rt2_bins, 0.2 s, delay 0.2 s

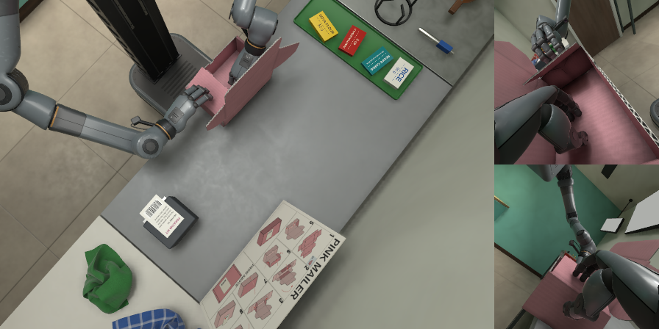R 440 -146 90, 2 63 -78, 3 78 63, 50, tips 17 14 124, 27 82 125, 6 81 124, -16 82 121. L 477 19 19, 1 0 -100, -14 99 0, 30, tips 18 -24 123, 26 -70 124, 6 -71 124, -15 -72 121. Base. Camera 767 -299 1011, -8 11 -99, 77 64 1

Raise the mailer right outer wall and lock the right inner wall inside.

0 128 129 121 100 128 128 133 127 120 130 128 130 128 128 128 128 128 126 128 128 128 128 128 128 128 170 128 128 128 128 128 128 128 128 128 128 128 128 128 128 128
